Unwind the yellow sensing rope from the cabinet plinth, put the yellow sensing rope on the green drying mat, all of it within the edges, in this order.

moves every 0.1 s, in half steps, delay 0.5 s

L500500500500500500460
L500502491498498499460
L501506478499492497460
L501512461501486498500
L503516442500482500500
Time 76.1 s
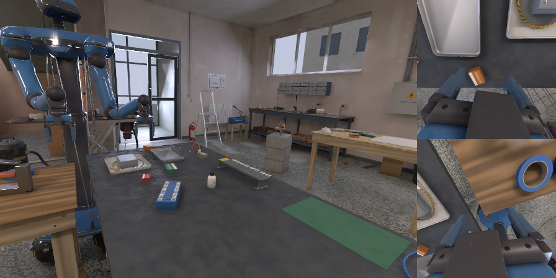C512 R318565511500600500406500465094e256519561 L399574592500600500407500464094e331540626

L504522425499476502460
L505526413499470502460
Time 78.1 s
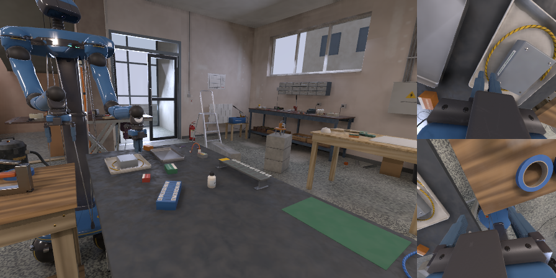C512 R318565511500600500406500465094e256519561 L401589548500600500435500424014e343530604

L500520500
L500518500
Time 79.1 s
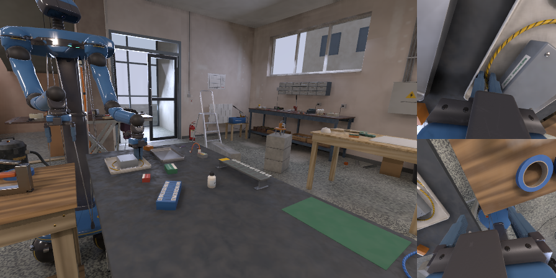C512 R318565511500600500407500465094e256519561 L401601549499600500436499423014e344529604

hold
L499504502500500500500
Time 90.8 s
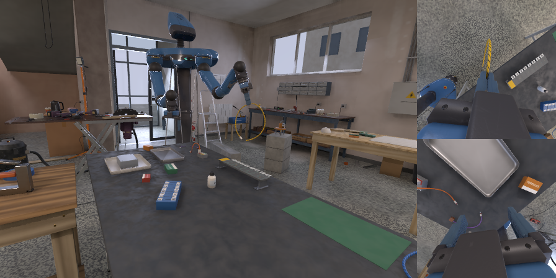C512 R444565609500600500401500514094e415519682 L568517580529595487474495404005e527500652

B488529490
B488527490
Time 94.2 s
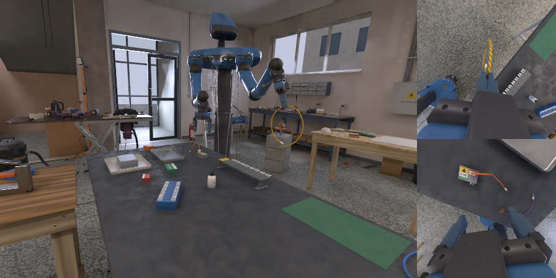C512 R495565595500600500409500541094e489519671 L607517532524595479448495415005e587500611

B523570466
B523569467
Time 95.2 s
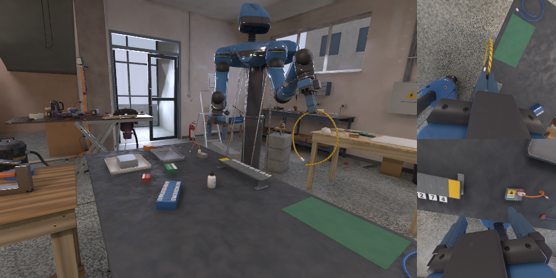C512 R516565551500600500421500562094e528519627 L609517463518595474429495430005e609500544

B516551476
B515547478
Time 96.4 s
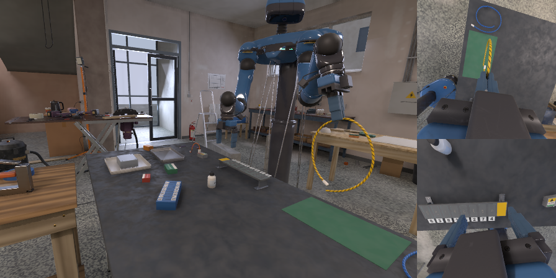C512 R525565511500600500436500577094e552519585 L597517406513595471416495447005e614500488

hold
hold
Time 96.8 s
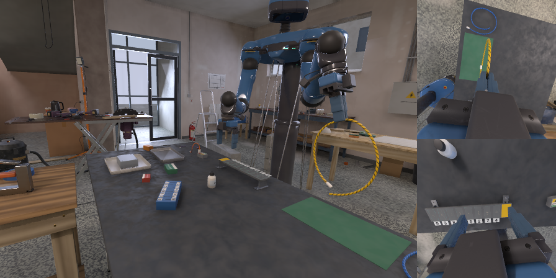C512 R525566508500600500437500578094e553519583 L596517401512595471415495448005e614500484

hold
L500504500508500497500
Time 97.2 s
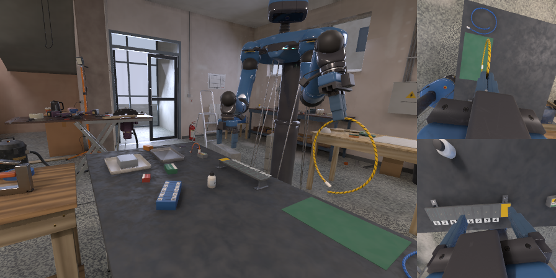C512 R525565509500600500437500578094e553519583 L596517403512595470415495448005e614500485

L499520493
L498526490
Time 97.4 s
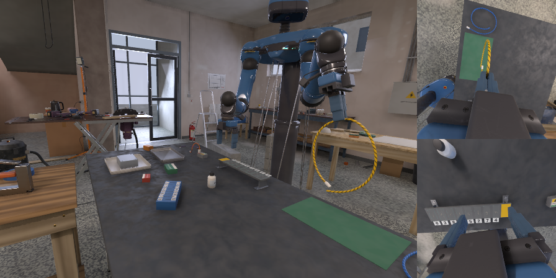C512 R525565509500600500437500578094e553519583 L596517402512595471415495448005e614500484

L500532489
L498534488
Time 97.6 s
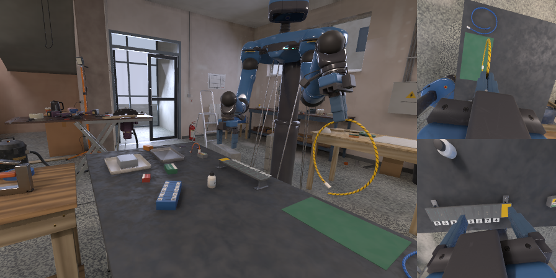C512 R525565509500600500437500578094e553519583 L596518402514596474415498447005e614497483

L498534488
L498532488
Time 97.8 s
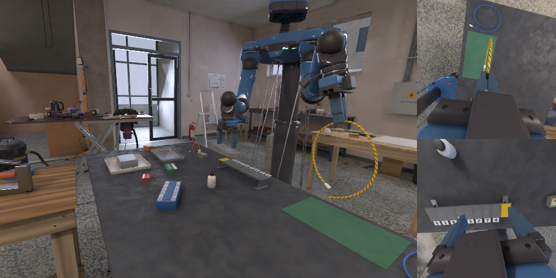C512 R525565509500600500437500578094e553519583 L596520401515596476415500447005e614497483

L498530488
L500526491
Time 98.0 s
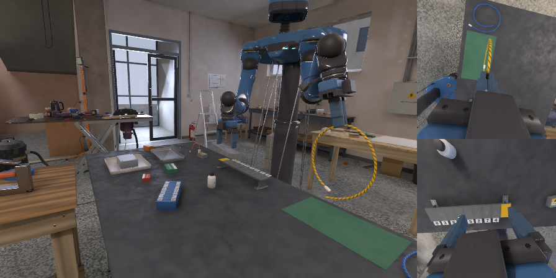C512 R525565509500600500437500578094e553519583 L596523400515596476415500447005e614497483

L499522493
L500516496
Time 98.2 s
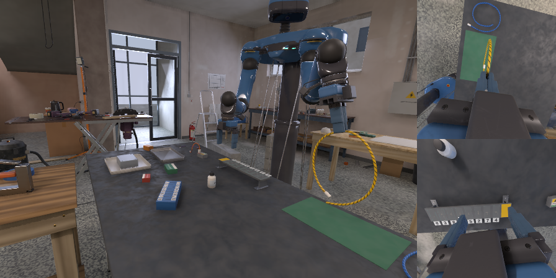C512 R525565509500600500437500578094e553519583 L596527399515596477415500447005e614497483

L500510496
hold
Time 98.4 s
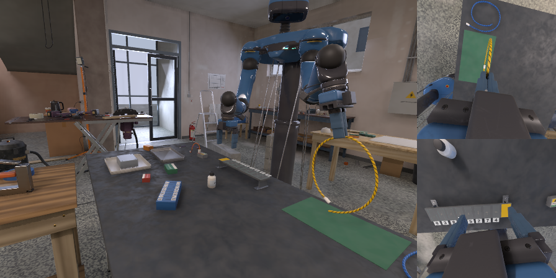C512 R525565509500600500437500578094e553519583 L595531397515596476415500447005e614497483

L500500500
hold
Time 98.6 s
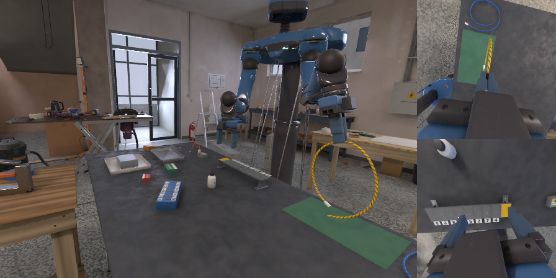C512 R525565509500600500437500578094e553519583 L595533396515596476415500447005e614497483

hold
hold
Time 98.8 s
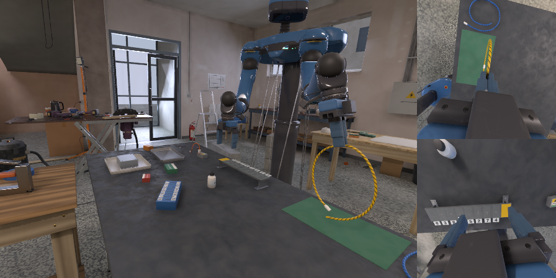C512 R525565509500600500437500578094e553519583 L595535396515596476415500447005e614497482

hold
hold
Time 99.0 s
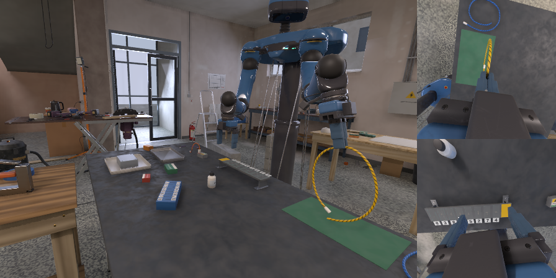C512 R525565509500600500437500578094e553519583 L595536395515596476415500447005e614497482

hold
hold
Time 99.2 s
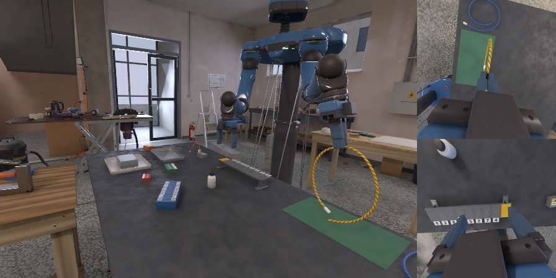C512 R525565509500600500437500578094e553519583 L595536395515596476415500447005e614497482

hold
hold
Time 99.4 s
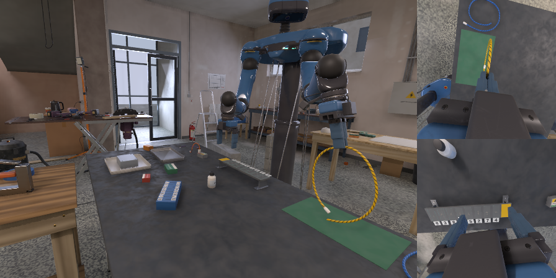C512 R525565509500600500437500578094e553519583 L595536395515596476415500447005e614497482

hold
hold
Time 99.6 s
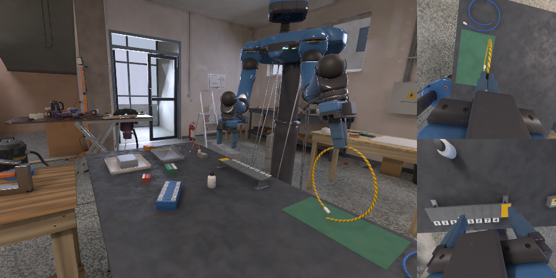C512 R525565509500600500437500578094e553519583 L595536395515596476415500447005e614497482

hold
hold
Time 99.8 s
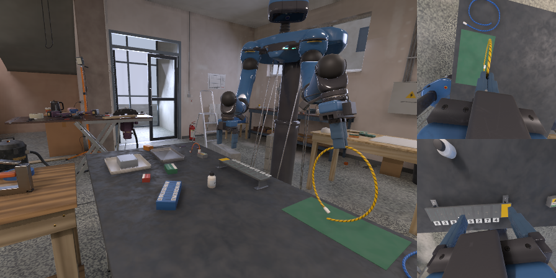C512 R525565509500600500437500578094e553519583 L595536395515596476415500447005e614497482

hold
hold
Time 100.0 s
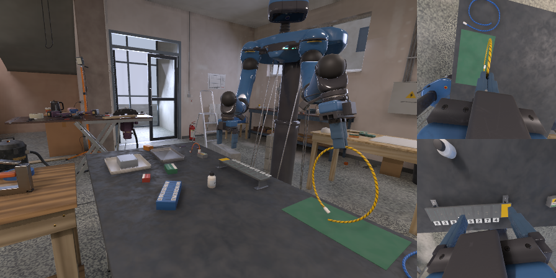C512 R525565509500600500437500578094e553519583 L595536395515596476415500447005e614497482

L500502500
L498516499
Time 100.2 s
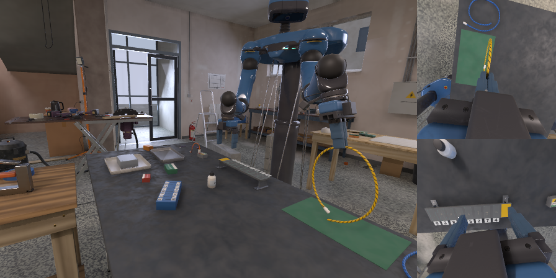C512 R525565509500600500437500578094e553519583 L595536395515596476415500447005e614497482

L497532497
L496552498502502501500
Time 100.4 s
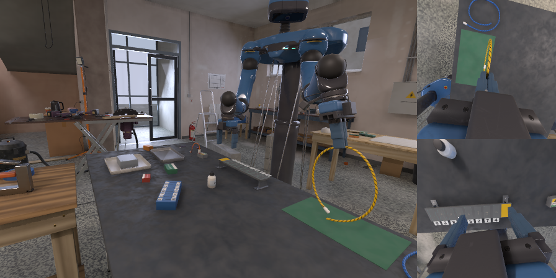C512 R525565509500600500437500578094e553519583 L595536395515596476415500447005e614497482

L498568499
L502578505504500502500
L506580511505500504500
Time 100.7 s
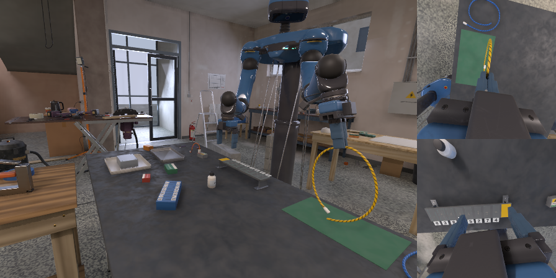C512 R525565509500600500437500578094e553519583 L595536395515596476415500447005e614497482

L509578519507500505500
L515576526507500505500
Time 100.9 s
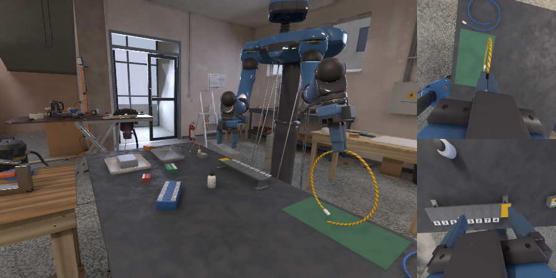C512 R525565509500600500437500578094e553519583 L595539395515596476415500447005e614497482

L518570529508500506500
L522568534512500507500
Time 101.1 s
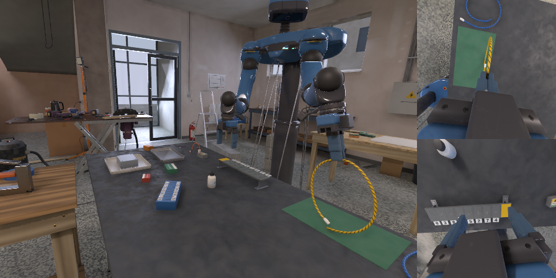C512 R525565509500600500437500578094e553519583 L595547395514596477415500448005e614498483

L527564533512500507500
L531562535512500507500
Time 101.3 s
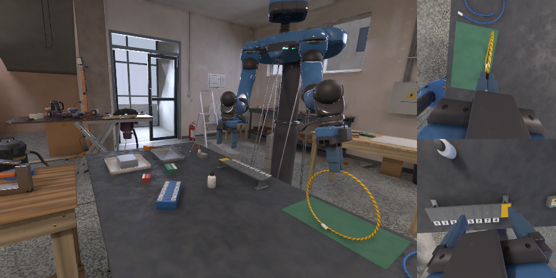C512 R525565509500600500437500578094e553519583 L595558396513597480415500447005e616500484

L533558534512500507500
L537556536510500507500
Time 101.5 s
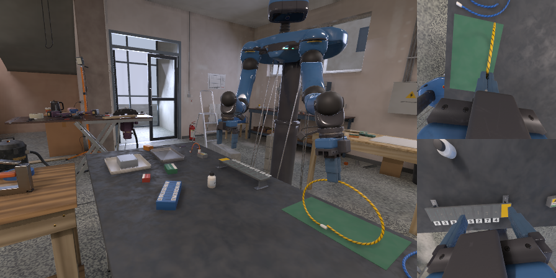C512 R525565509500600500437500578094e553519583 L597567400511598483415500447005e618503485

L540554535508500506500
L538548532507500505500
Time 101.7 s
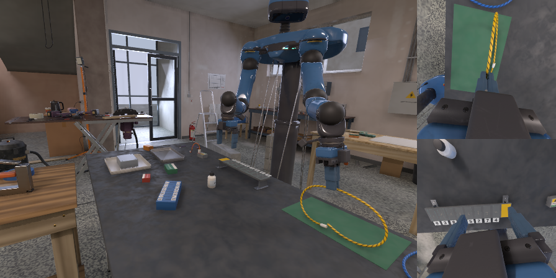C512 R525565509500600500437500578094e553519583 L600574403508599487415500447005e620506486

L536542528505500504500
L533540525506500502500
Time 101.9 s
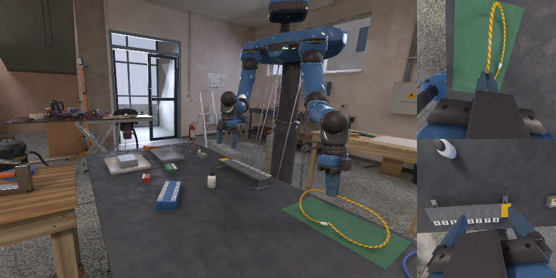C512 R525565509500600500437500578094e553519583 L603581407506600492415500447005e623508487

L527534518504500502500
L520526513
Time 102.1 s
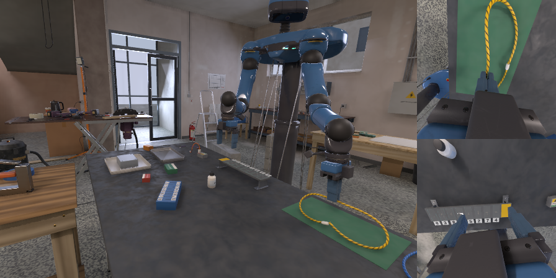C512 R525565509500600500437500578094e553519583 L607587411503600496415500447005e626512489

L513520510
L507512505
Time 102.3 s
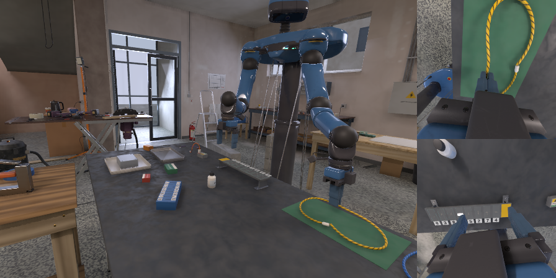C512 R525565509500600500437500578094e553519583 L611591413502600497415500447005e627513490

L503506503
hold
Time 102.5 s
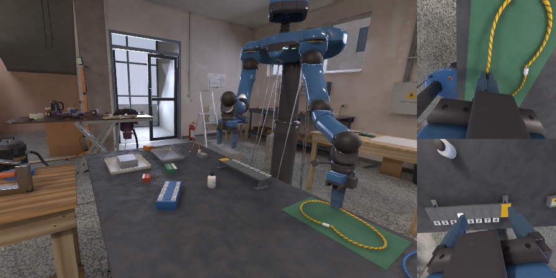C512 R525565509500600500437500578094e553519583 L615596416500600500415500447005e630515492

hold
L500500500500500500540
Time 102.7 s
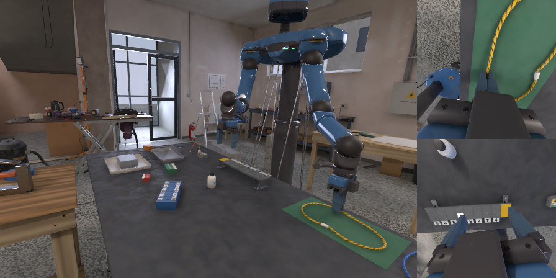C512 R525565509500600500437500578094e553519583 L617599418500600500415500447005e631516493

L500500500500500500540
L500498500500500500540
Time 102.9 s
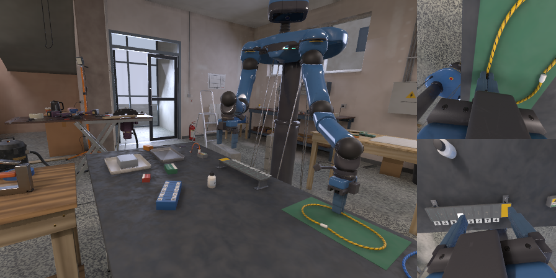C512 R525565509500600500437500578094e553519583 L617600418500600500415500447005e631517493

L500498500500500500540
L500498500500500500540
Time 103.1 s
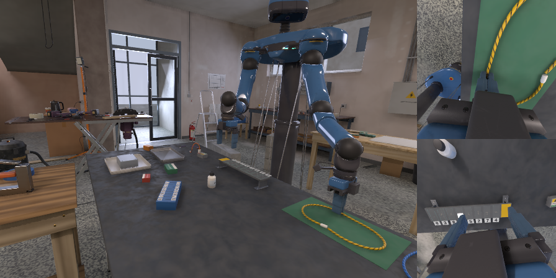C512 R525565509500600500437500578094e553519583 L618601418500600500415500447005e631517493

L500498500500500500538
hold
hold
